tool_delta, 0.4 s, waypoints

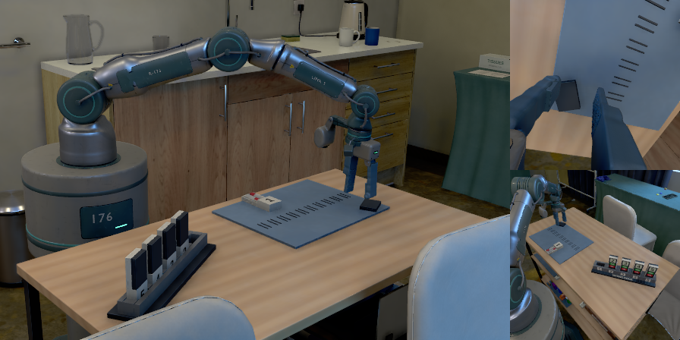R 279 639 1758, -7 100 5, -71 -9 69, 55. Base. Camera 697, 1 32 95, 100 -2 0

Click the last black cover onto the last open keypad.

R476474514500503454500 B500500500
